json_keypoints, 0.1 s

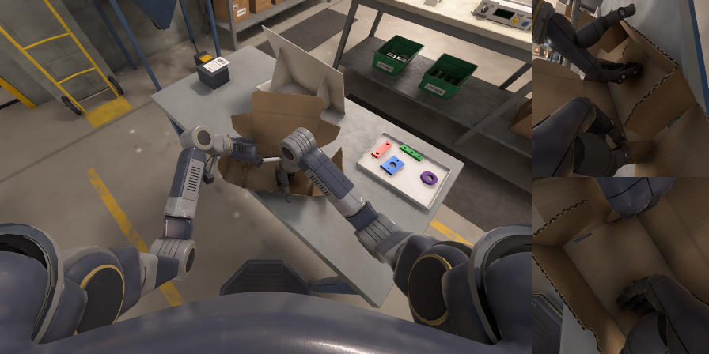R 402 -61 835, -47 -10 -88, 86 18 -48, 82, tips 16 -11 123, 21 86 126, 4 87 125, -12 87 122, -28 88 109. L 517 62 857, 48 -5 -88, 11 99 0, 0, tips 16 -40 124, 17 -52 125, 7 -45 63, -10 -43 56, -22 -42 51. Base. Head 0 60. Camera 97 0 1454, 50 0 -87, 0 -100 0
{"right": {"points": [458.3, -49.8, 940.9, 358.3, -70.6, 859.9, 445.8, -52.0, 811.1], "thumb": [15.5, -10.6, 123.2], "index": [21.0, 85.8, 125.8], "middle": [4.2, 86.8, 125.5], "ring": [-12.5, 86.8, 121.9], "little": [-27.7, 88.5, 109.0]}, "left": {"points": [459.8, 67.9, 961.7, 518.5, 71.6, 856.7, 516.3, 51.8, 856.7], "thumb": [15.5, -40.1, 124.1], "index": [17.2, -51.9, 125.4], "middle": [6.6, -44.6, 62.8], "ring": [-10.0, -43.0, 55.7], "little": [-21.8, -41.7, 51.2]}, "base": [0.0, 0.0, 0.000], "head": [0.001, 1.052]}

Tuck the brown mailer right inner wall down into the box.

{"right": {"points": [467.0, -48.0, 933.1, 370.5, -68.4, 852.6, 441.6, -53.4, 808.5], "thumb": [15.4, 1.6, 125.8], "index": [20.9, 87.4, 125.8], "middle": [4.2, 86.0, 125.5], "ring": [-12.5, 83.8, 121.9], "little": [-27.7, 87.1, 109.0]}, "left": {"points": [454.3, 68.7, 955.1, 519.3, 71.4, 853.7, 517.1, 51.6, 853.8], "thumb": [20.5, -61.2, 115.1], "index": [20.4, -29.8, 114.7], "middle": [6.6, -44.6, 62.7], "ring": [-10.1, -43.2, 55.3], "little": [-21.1, -40.8, 52.0]}}
